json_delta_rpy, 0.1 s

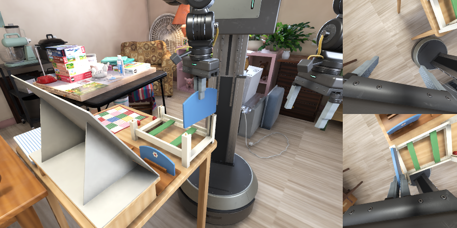R 466 -59 256, -4 2 -100, -52 -85 0, 5. L 473 245 231, 8 -15 -99, -89 -45 0, 110. Base. Camera 1055 44 491, -84 -29 -46, -31 95 -3

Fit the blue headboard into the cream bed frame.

{"right": {"position": {"x": -2.7, "y": 0.4, "z": -1.7}, "rotation": {"roll": 0.2, "pitch": 0.1, "yaw": 3.3}, "grip": 0.00}}
